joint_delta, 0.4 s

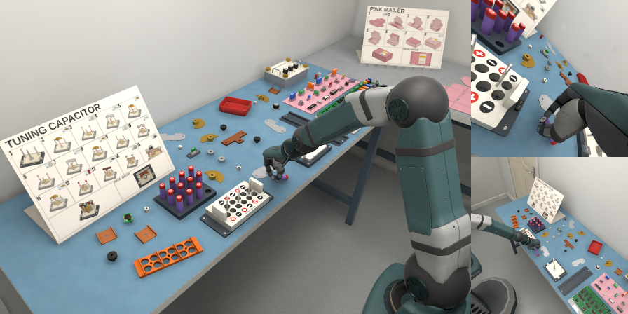R joints 30 23 115 5 -9, 533 -267 38, -4 -8 -100, 92 -40 0, 8, tips 15 29 124, 16 60 125, 7 44 72. Torso joints 564. Base. Camera 183 582 797, 40 -69 -60, -85 -52 3

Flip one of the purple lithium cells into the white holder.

R511451495533370497t500501500i500499500m500500500
